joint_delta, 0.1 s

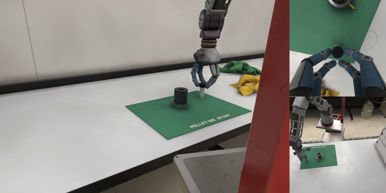R joints 7 41 100 0 40 -42, 875 -72 62, 0 0 -100, 82 57 0, 27, tips 18 -21 146, 18 21 147, -18 8 147, -18 -11 146. Torso joints 356. Base. Camera 114 318 298, 93 -16 -34, -17 -99 0

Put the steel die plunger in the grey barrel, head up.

R500500500500500500499t500500500i500499499m500496500r500505500 B500500500
